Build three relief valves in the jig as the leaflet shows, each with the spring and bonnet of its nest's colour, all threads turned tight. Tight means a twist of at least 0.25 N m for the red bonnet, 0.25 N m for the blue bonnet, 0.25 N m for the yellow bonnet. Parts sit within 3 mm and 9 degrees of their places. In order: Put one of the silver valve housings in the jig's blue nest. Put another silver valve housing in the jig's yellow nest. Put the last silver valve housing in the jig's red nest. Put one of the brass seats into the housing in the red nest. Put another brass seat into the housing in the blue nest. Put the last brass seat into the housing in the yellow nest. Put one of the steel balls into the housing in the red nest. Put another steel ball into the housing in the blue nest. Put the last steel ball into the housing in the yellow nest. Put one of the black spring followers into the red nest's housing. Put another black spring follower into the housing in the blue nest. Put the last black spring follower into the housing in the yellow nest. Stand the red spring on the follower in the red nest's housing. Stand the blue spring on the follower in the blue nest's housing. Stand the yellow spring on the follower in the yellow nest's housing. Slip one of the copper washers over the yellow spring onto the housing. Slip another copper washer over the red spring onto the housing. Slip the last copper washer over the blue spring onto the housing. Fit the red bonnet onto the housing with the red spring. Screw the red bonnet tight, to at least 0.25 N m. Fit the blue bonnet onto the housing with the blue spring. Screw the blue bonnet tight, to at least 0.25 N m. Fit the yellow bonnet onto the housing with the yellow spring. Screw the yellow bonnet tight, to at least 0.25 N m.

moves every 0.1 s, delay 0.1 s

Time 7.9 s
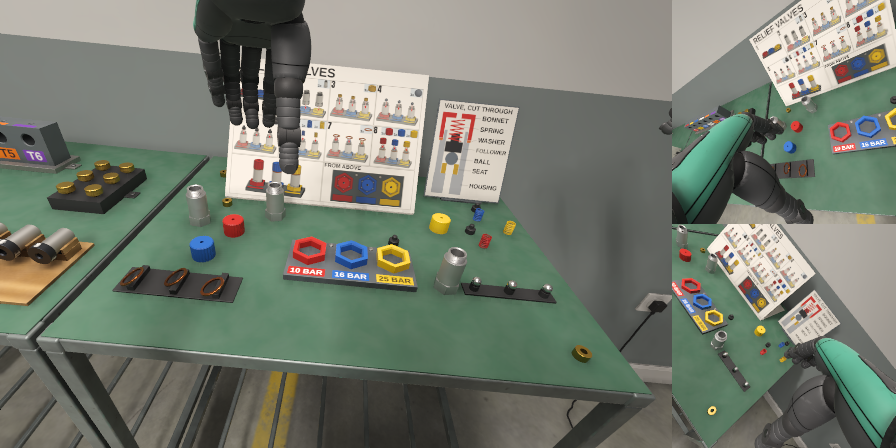C534 R594517323499600500464500593096t515488623i521606624m504606625r487607622l472604602e624537256 L486525324500600501535501406096t515512623i521394624m504394625r487393622l472396602e423500258 E479521

hold
R500496499 L500495499e502505505
R501489498e499496507 L501487498501500500500e503509509
R501480498501500501500e497492513 L501479498e506507510
R500475498e497485512 L501475498e509505509
R499480499e499484506 L500480499e508502506
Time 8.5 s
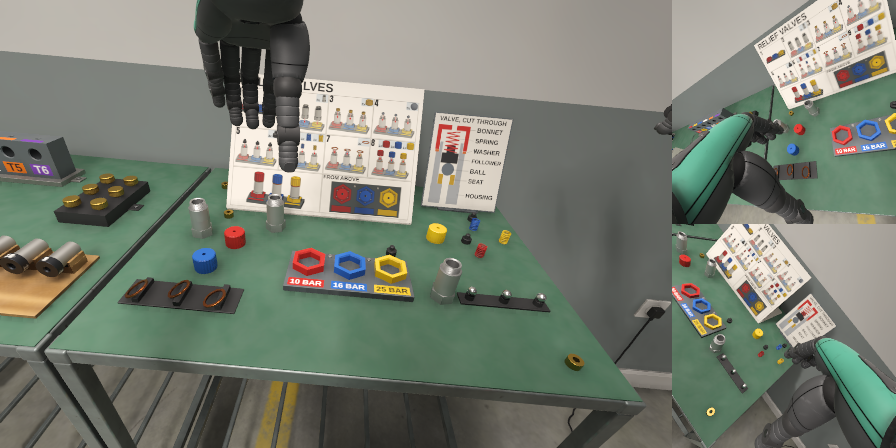C532 R594516325499600501464499593096t515488623i521606624m504606625r487607622l472604602e622540262 L485523326500600502536501407096t515512623i521394624m504394625r487393622l472396602e424508263 E479521

R499486500e499487503 L500487500e506501504
R499491501e500491502 L499492501e504500503
R499493501e500493501 L500494501e504501502
R500495501e500494500 L500495500e503500502
R500496500e500496500 L500496499e503501500
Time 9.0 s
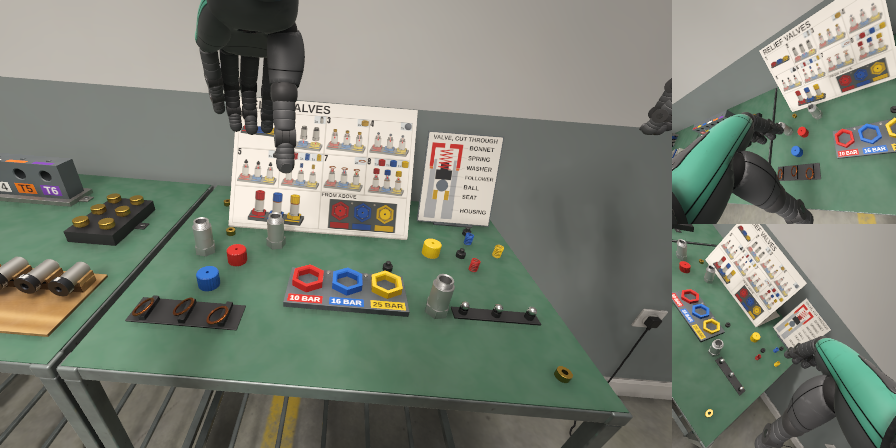C531 R592515328499600501464499593096t515488623i521606624m504606625r487607622l472604602e621540266 L484523328500600501536501407096t515512623i521394624m504394625r487393622l472396602e426515267 E479521

Re500497500 Le502501500
R500497500e500497500 L500498500e502500500
R500497500e499496500 L500497500e503500500
R499495501500499500500e499495501 L500496501e505504501
R499496501499499500500e498496504 L500496501e508508503
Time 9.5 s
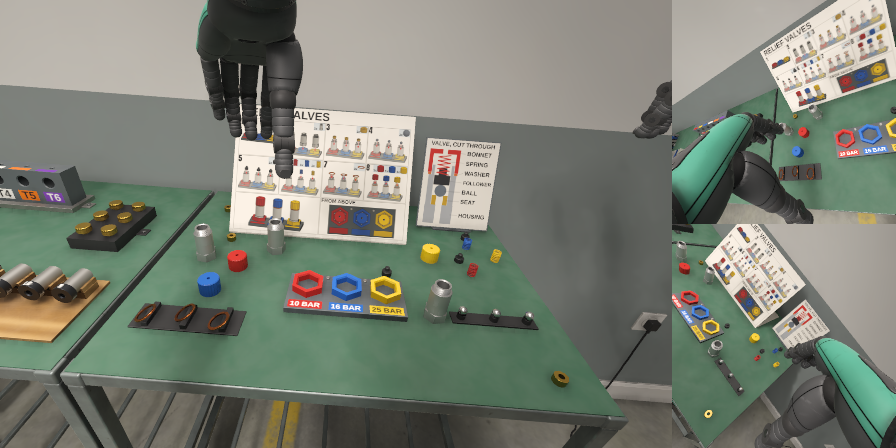C531 R592517329499600501464499593096t515488623i521606624m504606625r487607622l472604602e620541267 L483524330500600501536501407096t515512623i521394624m504394625r487393622l472396602e427518269 E479521

R499499501e498499504 L499500501499500500500e506508502
Le502506501
hold
hold
hold
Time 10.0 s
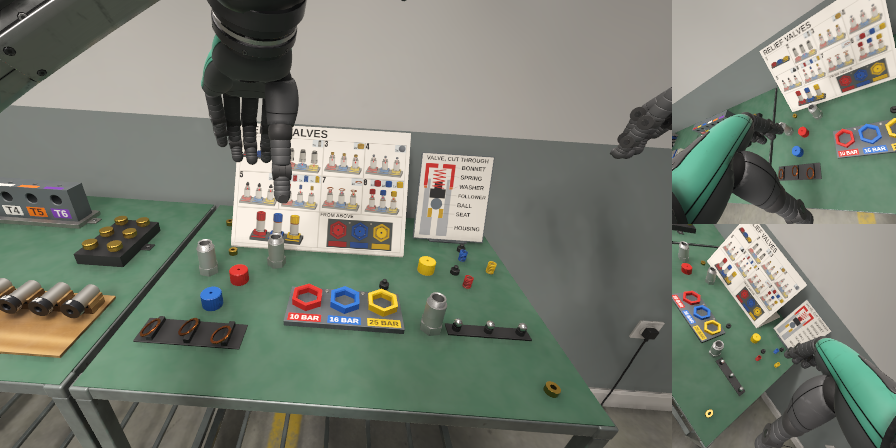C529 R591521332499600500463500593096t515488623i521606624m504606625r487607622l472604602e618545271 L482529332500600500536500407096t515512623i521394624m504394625r487393622l472396602e428526272 E479521

B501501497
B502504490
B504509480
B507513469
B509517459
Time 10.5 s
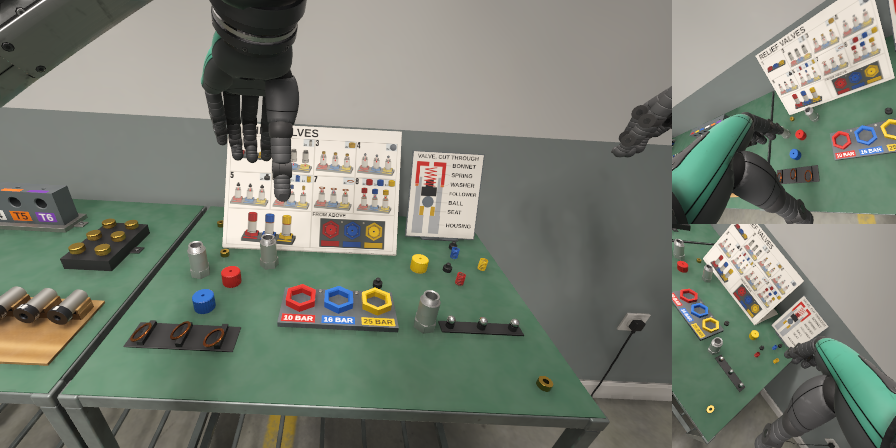C529 R591521332499600500463500593096t515488623i521606624m504606625r487607622l472604602e618545272 L482529332500600500536500407096t515512623i521394624m504394625r487393622l472396602e428526271 E479521

B511521451
B513524443
B515526436
B516529431
B518531426
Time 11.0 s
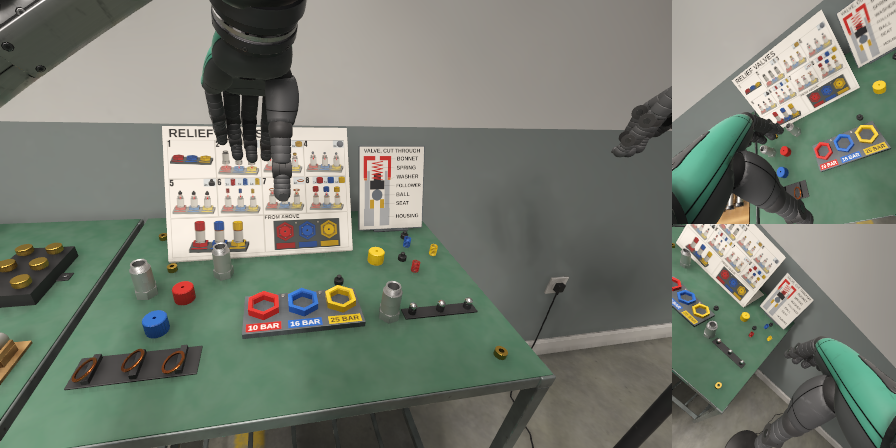C529 R591521332499600500463500593096t515488623i521606624m504606625r487607622l472604602e618545274 L482529332500600501536500407096t515512623i521394624m504394625r487393622l472396602e428526270 E479521

B519532423
B519532421
B519532420
B519532421
B518531424
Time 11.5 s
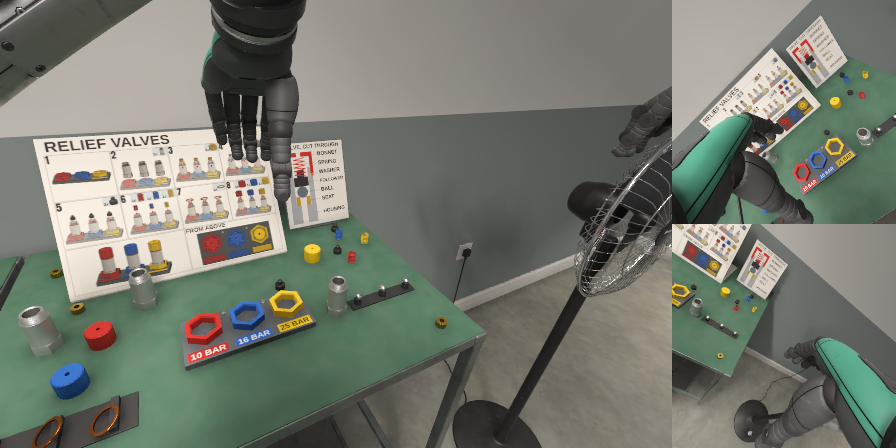C529 R591521332499600500463500593096t515488623i521606624m504606625r487607622l472604602e619545274 L482529332500600500536500407096t515512623i521394624m504394625r487393622l472396602e428526270 E479521

B517530427
B516528432
B514526438
B512522445
B510519453
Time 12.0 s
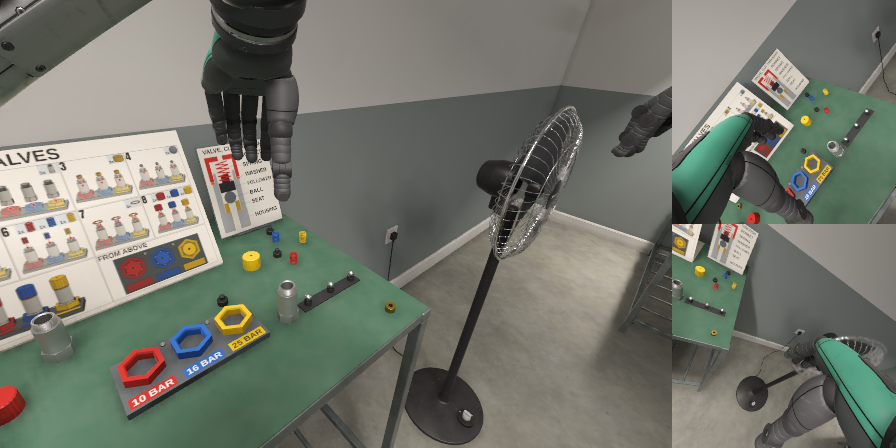C529 R591521332499600500463500593096t515488623i521606624m504606625r487607622l472604602e619545273 L482529332500600500536500407096t515512623i521394624m504394625r487393622l472396602e428526270 E479521

B508516463
B506512473
B504507482
hold
hold
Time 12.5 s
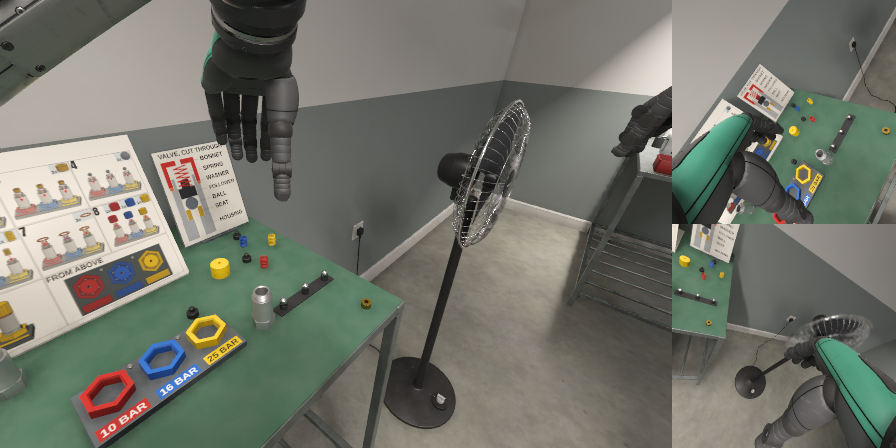C529 R591521332499600500463500593096t515488623i521606624m504606625r487607622l472604602e619545271 L482529332500600500536500407096t515512623i521394624m504394625r487393622l472396602e429526272 E479521

hold
hold
hold
hold
hold
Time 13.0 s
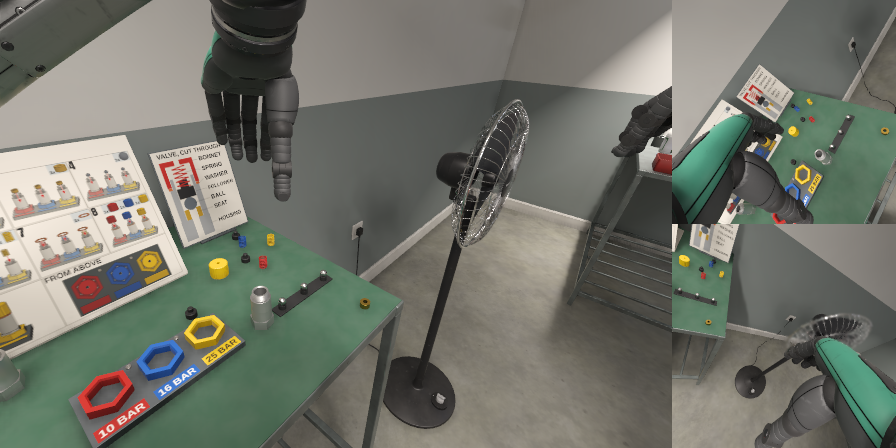C529 R591521332499600500463500593096t515488623i521606624m504606625r487607622l472604602e619545271 L482529332500600501536500407096t515512623i521394624m504394625r487393622l472396602e428526272 E479521

hold
E501500
E516504
E545510
E579518
E605524
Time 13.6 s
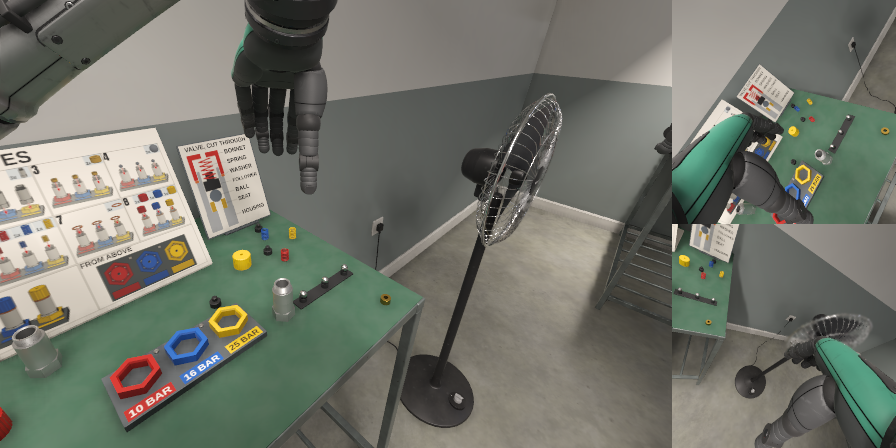C531 R601520322499600500473500596096t515488623i521606624m504606625r487607622l472604602e623544258 L493528334500600500526500403096t515512623i521394624m504394625r487393622l472396602e433525279 E485523

E615526
E606524
E579518
hold
hold
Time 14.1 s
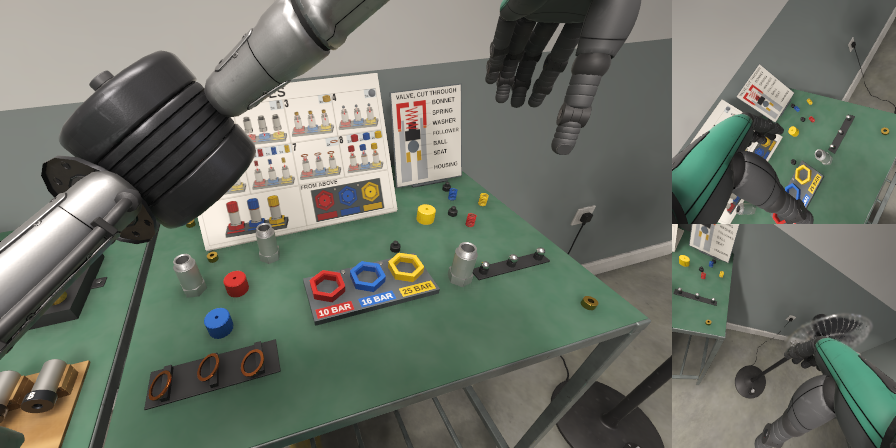C538 R635518258499600501525500597096t515488623i521606624m504606625r487607622l472604602e622541192 L548525322500600500474500403096t515512623i521394624m504394625r487393622l472396602e469522306 E515529

hold
hold
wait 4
L497500503501500500500
L493500510503501501500e490494503
L487500517504502503500e480490505
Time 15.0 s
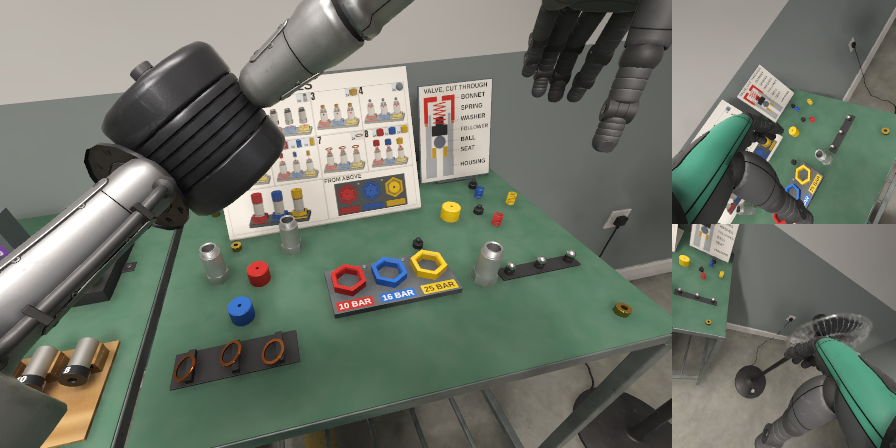C538 R636517252499600501529500596096t515488623i521606624m504606625r487607622l472604602e620541188 L552525321500600501470501405096t515512623i521394624m504394625r487393622l472396602e472522307 E518530

L480500524505502503500e473487506
L473502531506502504500e466486506
L466502535506501505500e458481504
L458505538505501505500e452481501
L450507539503501505500e446481497
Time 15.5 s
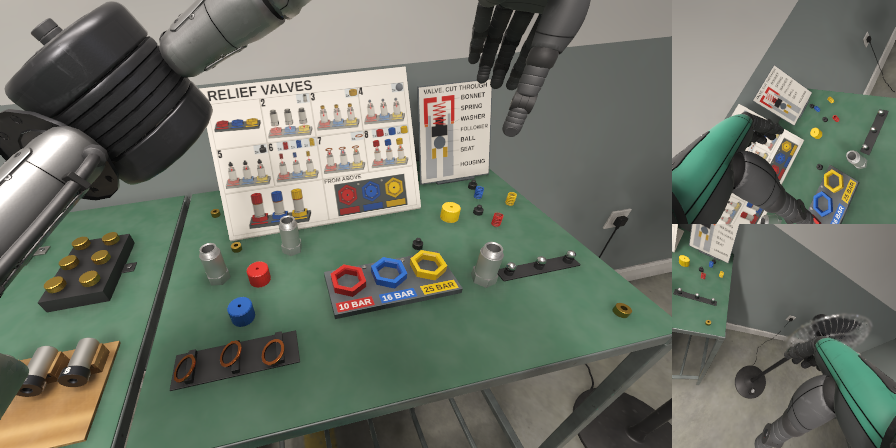C538 R636517252499600501529500596096t515488623i521606624m504606625r487607622l472604602e620541187 L539526335493599511467508406096t515512623i521394624m504394625r487393622l472396602e456515310 E518530

L443509538501500504500e443484493
L439512536498499502500e444488489
L438511531497499500500e446490485
L439514524496499498500e447495482
L443515517495498496500e453499481
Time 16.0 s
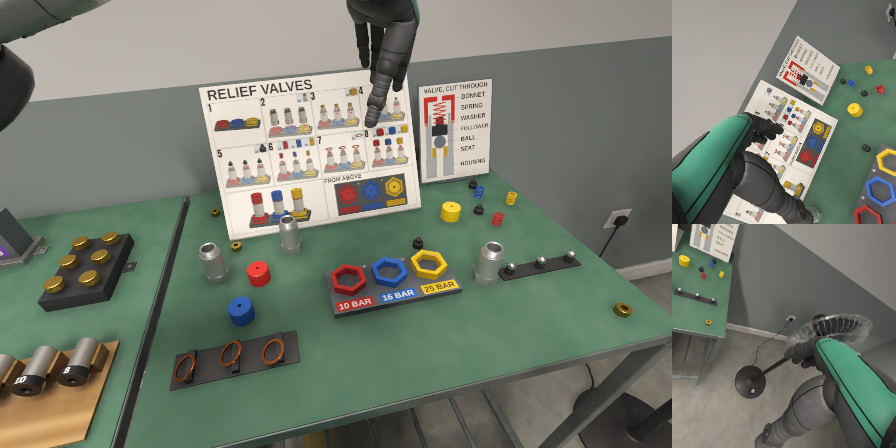C538 R636517252499600501529500596096t515488623i521606624m504606625r487607622l472604602e621541187 L508532355488599511466507406096t515512623i521394624m504394625r487393622l472396602e425507305 E518530

L450515512494498495500e458502480
L459515508494499494500e466504482
L469512504496499494500e472505484
L478509502497499496500e481505489
L487505501498499498500e490504494
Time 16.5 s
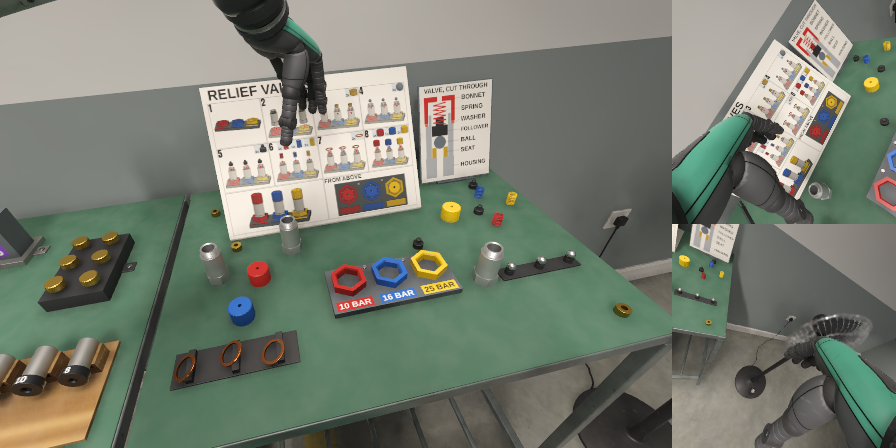C538 R636517252499600501529500596096t515488623i521606624m504606625r487607622l472604602e621541187 L484540361498600502469501405096t515512623i521394624m504394625r487393622l472396602e404509295 E518530

L495502500e496501497
hold
L500499500500500500500
hold
hold
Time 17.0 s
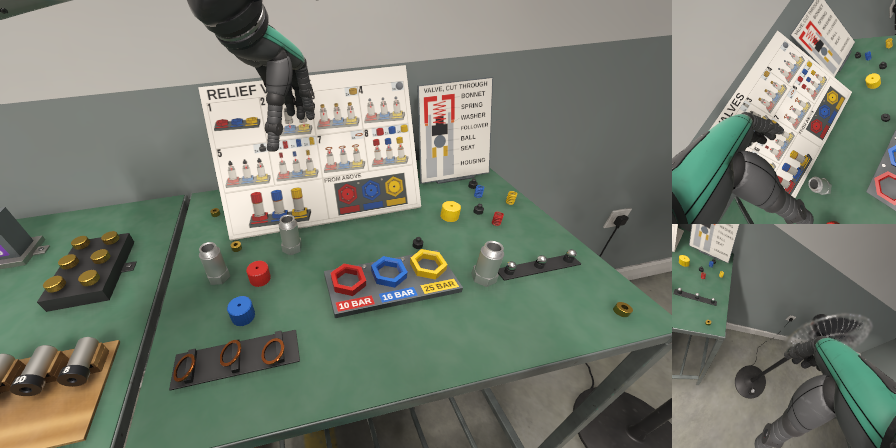C538 R636517252499600501529500596096t515488623i521606624m504606625r487607622l472604602e620541187 L480541361500600500469500405096t515512623i521394624m504394625r487393622l472396602e401509293 E518530

hold
hold
Li501500500r500505501
Lm501500500r500528499l501515506
Li502500500m502500500r501560477l505546502
Lr502557452l507562477
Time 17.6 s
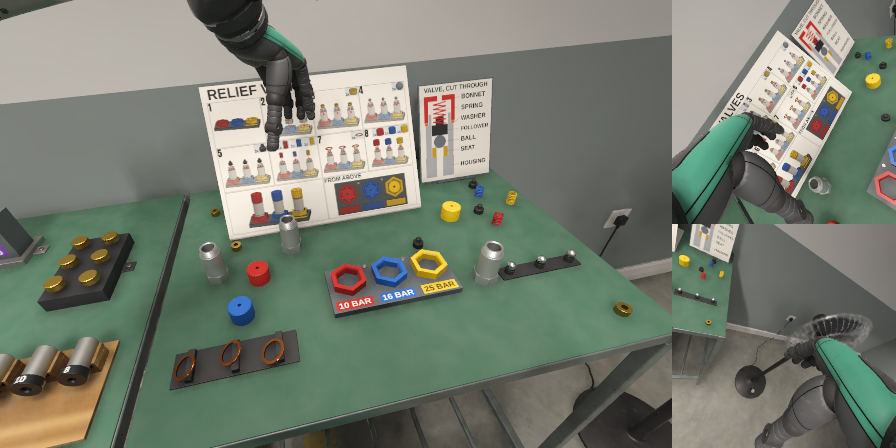C538 R636517252499600501529500596096t515488623i521606624m504606625r487607622l472604602e621541187 L480541361500600500469500405096t515512623i522394624m505394625r487414622l473406607e401509293 E518530

Lr505531448l506545454
Lr502506469l504516459
Lr500500490l501501481
Lr500500498l501500497
L499504501t500496501i500507501m500504500r500500499l500500497
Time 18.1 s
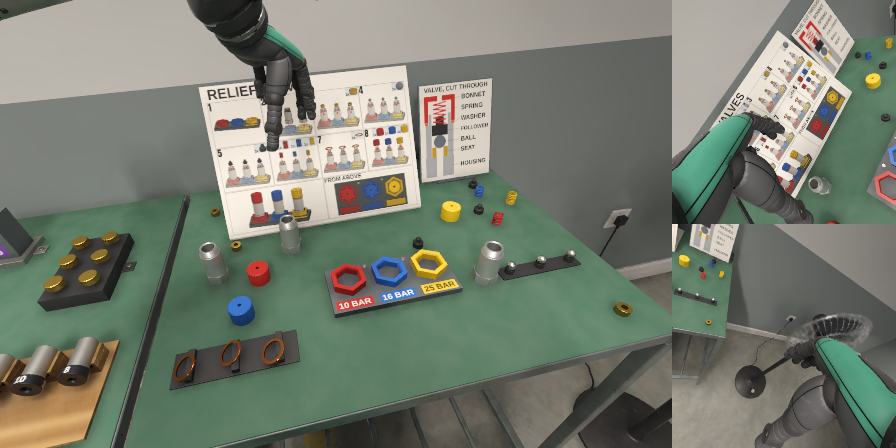C538 R636517252499600501529500596096t515488623i521606624m504606625r487607622l472604602e621541187 L480541361500600500469500405096t515512623i523394624m506394625r490460567l479461562e401509293 E518530

L496516502t500490501i500513501m500510500
L493529504t500489501i501514501m500512500
L491538505t500487500i501511500m500512500
L490544506500500499500t500488500i500511500m500512500
L490547506t500488500i500504500m500512500e490515497
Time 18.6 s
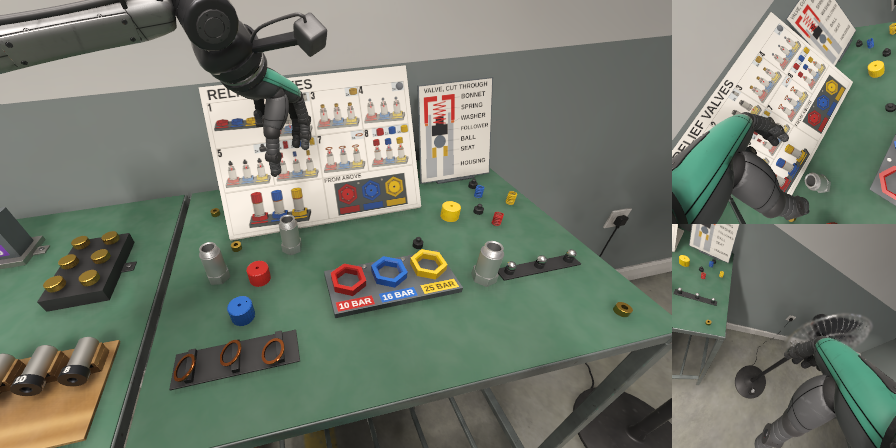C538 R636517252499600501529500596096t515488623i521606624m504606625r487607622l472604602e621541187 L477555363500600500469500405072t515497624i524412626m506408625r490460566l478461560e399514293 E518530

L490546506t500494500i500504500m500505500e493512498
L491542505t499500500i500500499
L492536505501500500500t500493500i500505500m500503500r500500499l501500499
L493529504t500499500i500501500m500501500r499500500l501500500
L495521503t500495500i500504500m500503500
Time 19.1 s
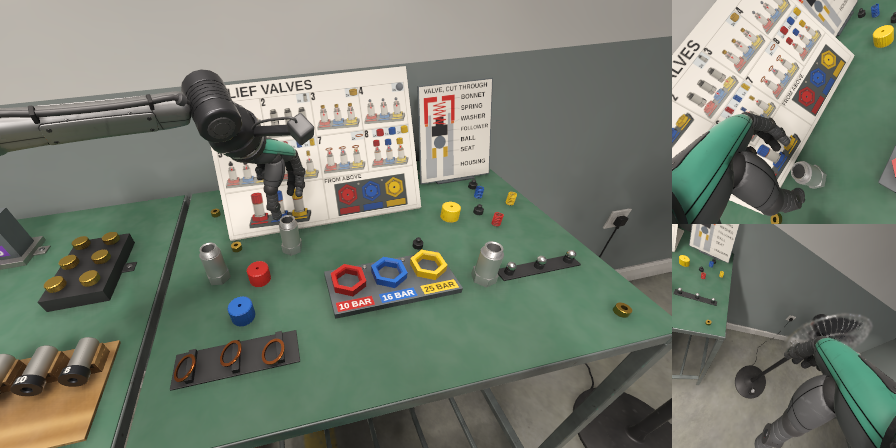C538 R636517252499600501529500596096t515488623i521606624m504606625r487607622l472604602e621541187 L472578367500600500469501405054t515487624i524419625m506418625r490460566l479461559e395522293 E518530

L497510501t500501500i500499500m501501500
L499502500i500499500
Li500499500r501500500
hold
L500501500
L500504501
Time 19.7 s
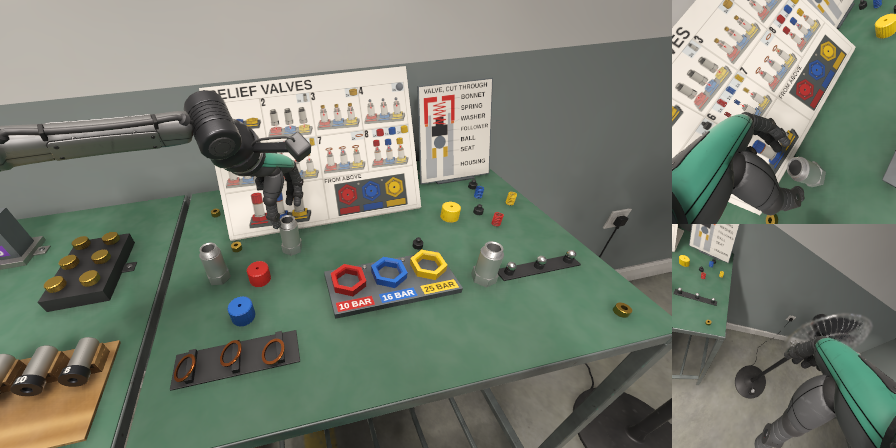C538 R636517252499600501529500596096t515488623i521606624m504606625r487607622l472604602e620541188 L471582367500600501469501405053t515487624i524419625m507419625r490460566l479461560e395524293 E518530

L500508501
L500512501
L499514500
L499514499
L500511499
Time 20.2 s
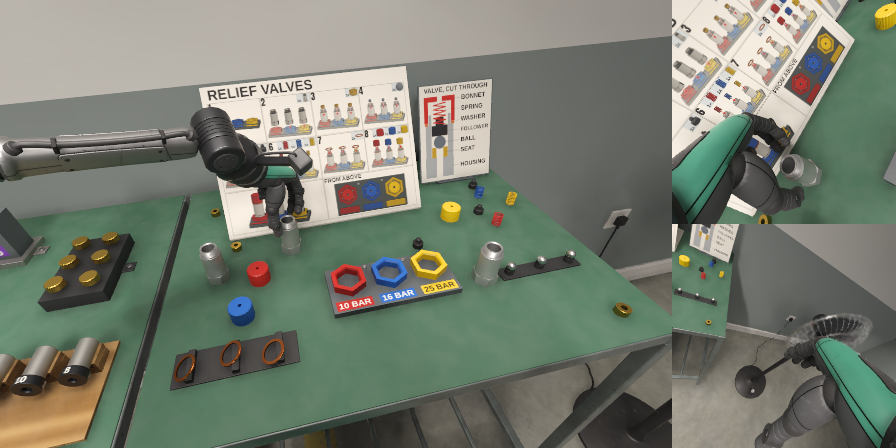C538 R636517252499600501529500596096t515488623i521606624m504606625r487607622l472604602e620541187 L471588368500600501469501405053t515487624i524419625m507419625r491460566l479461560e395525294 E518530

L500507500500500499500
L500504500
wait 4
L500500500t500498500i500502500m500502500
Lt500495500i500505500m500505500
L500501500i500505500
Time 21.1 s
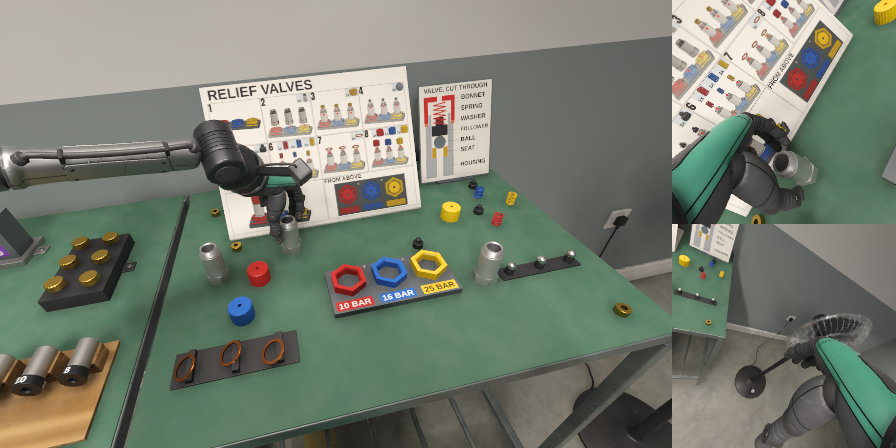C538 R636517252499600501529500596096t515488623i521606624m504606625r487607622l472604602e621541187 L471591368501600501469501405053t515487624i524419625m507419625r491460566l479461560e395527294 E518530

Lt500495500i500505500m500505500e500497500
Lt500496500i500505500m500505500
Lt500496500i500505500m500505500
L500499500t500496500i500505500m500505500
Lt500496500i500505500m500505500
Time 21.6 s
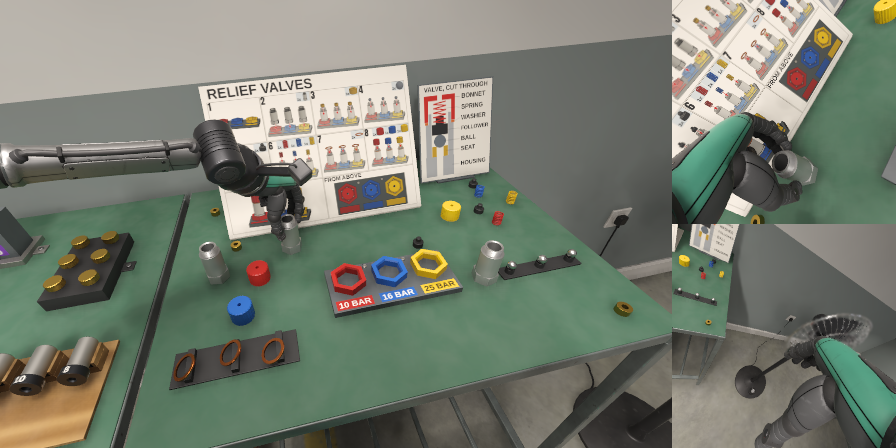C539 R636517252499600501529500596096t515488623i521606624m504606625r487607622l472604602e620541187 L471591368501600501469501405037t515480625i524428625m507428625r491460566l479461560e395526294 E518530

Lt500496500i500505500m500505500
Lt500495500i500505500m500505500
Lt500496499i500502499m500502499
Lt501488497i499505499m499505498r499500498l500499498
Lt502481495i499508498m499508497r500500497l500500497
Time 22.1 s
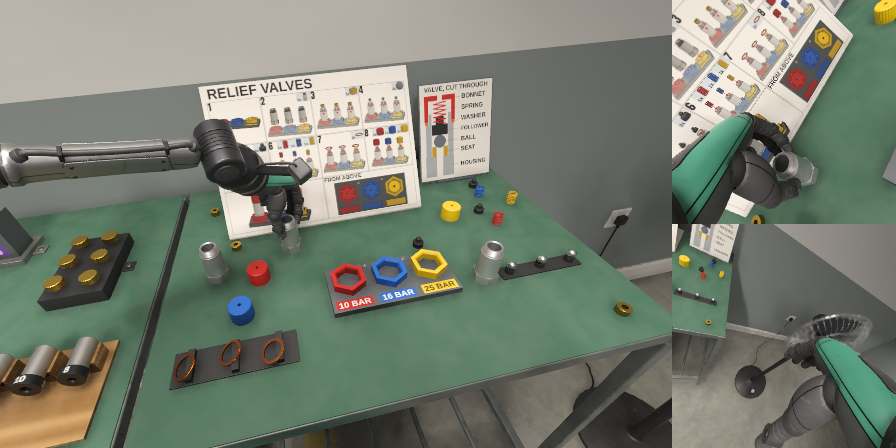C538 R636517252499600501529500596096t515488623i521606624m504606625r487607622l472604602e621541187 L471591368501600501469501405029t515477625i524432625m507432625r490460566l479461560e395526294 E518530

Lt502480494i499509497m499509496r500500497
L502498499t501480494i499511497m500510496r500500497l501500497
L509491496500498500500r500500497
L518483491500497500500m500510497r500500497l501499498
L528480486500496500500r500500497l500500498
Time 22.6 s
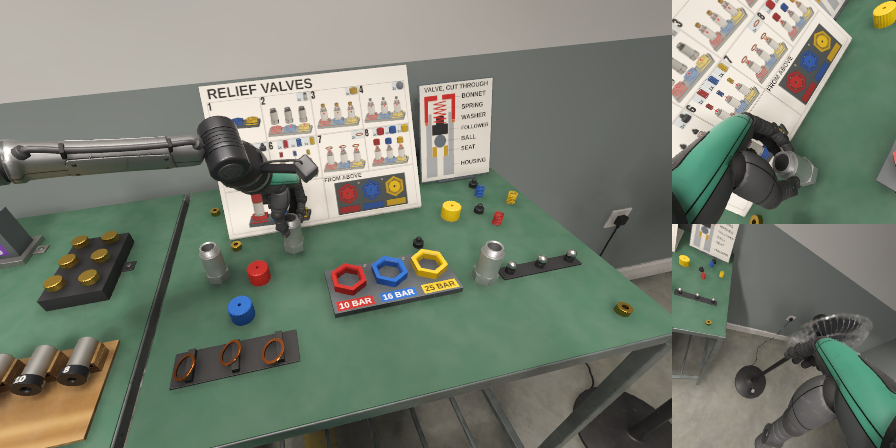C539 R636517252499600500529500596096t515488623i521606624m504606625r487607622l472604602e621541187 L474588366501600501471501404027t515475624i524432625m506433625r490460561l479461555e396525294 E518530

L536483482500495500500e521486513
L542487480500495500500i498511497r500499497l500500498e527485516
L544489479500496500500e529487516
L545492478500496500500e532489516
L544493478500496500500r499499499l500499499e535489515
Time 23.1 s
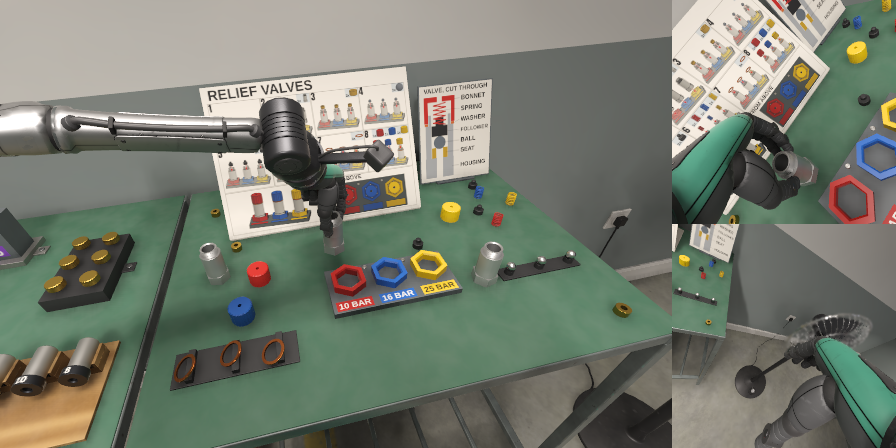C538 R636518252499600500529500596096t515488623i521606624m504606625r487607622l472604602e620541187 L495581356501600501479501402027t515475624i524432625m506433625r491459557l479460552e408519301 E518530

L540496480500496500500e536491513
L536499482500495500500e535493511
L528504486500495500500t502481495r500499499l500499499
L521505490500496499500
L510505494
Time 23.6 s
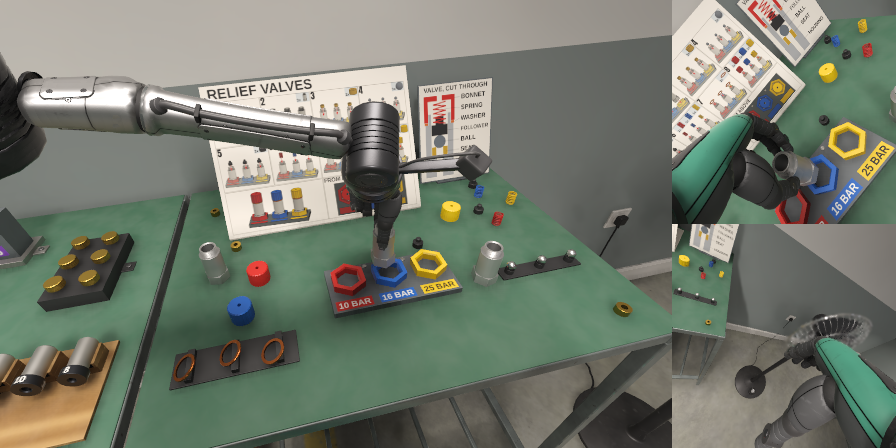C538 R636517252499600501529500596096t515488623i521606624m504606625r487607622l472604602e620541187 L514581347501600501488501401027t515475624i524432625m506433625r490458556l478459551e426515308 E518530

hold
L500499500500500500500
L500499500
hold
L500502500
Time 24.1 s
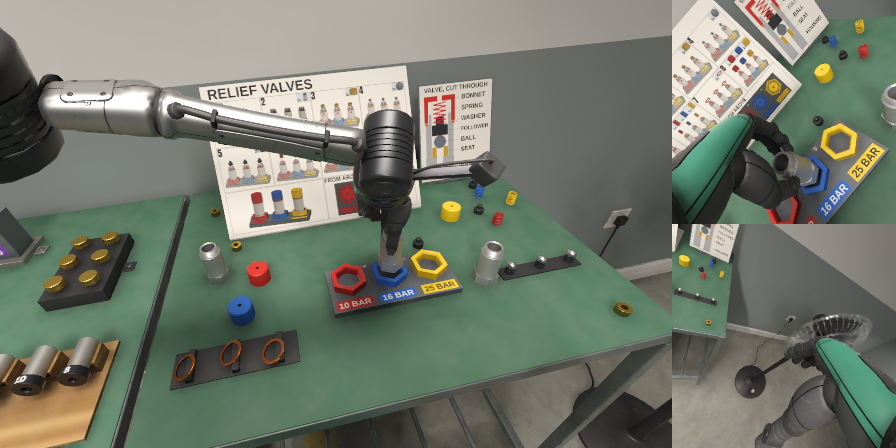C538 R636517252499600501529500596096t515488623i521606624m504606625r487607622l472604602e621541187 L516582346502600501489501401027t515475624i524432625m506433625r490458556l478459551e429515309 E518530

L500504499501500501500
L499504499
L499503500
L500504500
L500506500
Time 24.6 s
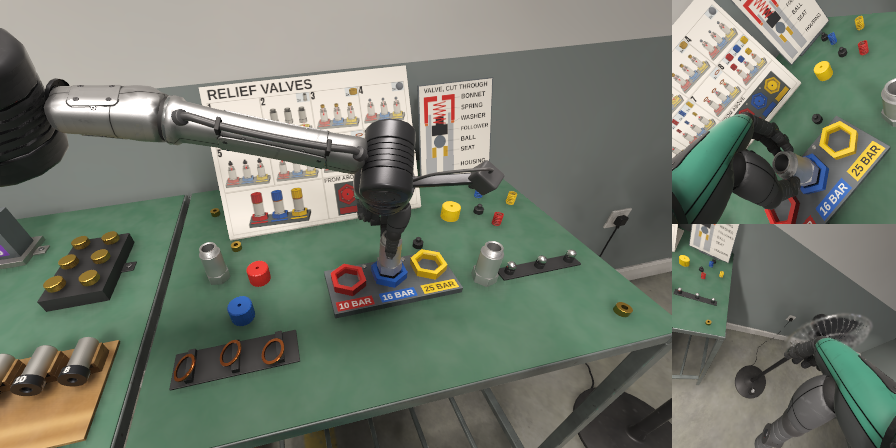C538 R636517252499600501529500596096t515488623i521606624m504606625r487607622l472604602e620541187 L516584346501600502489502401027t515475624i524432625m506433625r490458556l478459551e430516309 E518530

L500507500
L500507500
L500505500
L499503500
hold
